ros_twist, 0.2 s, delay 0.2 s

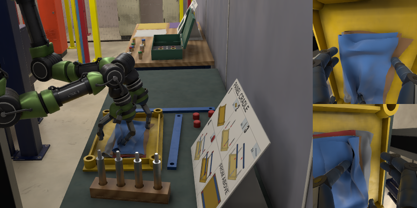R 428 -52 57, -37 -2 -93, -93 -6 37, 63, tips 0 -40 145, 12 40 147, -12 40 147. L 475 96 47, -23 2 -97, 97 -5 -23, 111, tips 0 65 145, 12 -63 147, -12 -64 147. Base. Camera 671 -1145 668, -7 91 -40, 100 6 -4

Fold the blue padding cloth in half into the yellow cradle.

right_twist: {linear: {x: 0.013, y: -0.006, z: 0.003}, angular: {x: -0.01, y: -0.21, z: 0.00}}
right_gripper: {position: 0.051}
right_thumb: {thumb_x: 0.000, thumb_y: -0.001, thumb_z: 0.002}
right_index: {index_x: 0.000, index_y: 0.004, index_z: 0.001}
right_middle: {middle_x: 0.000, middle_y: 0.004, middle_z: 0.001}
left_twist: {linear: {x: 0.000, y: 0.000, z: 0.000}, angular: {x: 0.00, y: 0.00, z: 0.00}}
left_gripper: {position: 0.111}
left_thumb: {thumb_x: 0.000, thumb_y: 0.000, thumb_z: 0.000}
left_index: {index_x: 0.000, index_y: 0.000, index_z: 0.000}
left_middle: {middle_x: 0.000, middle_y: 0.000, middle_z: 0.000}
cmd_vel: {linear: {x: 0.000, y: 0.000}, angular: {z: 0.00}}
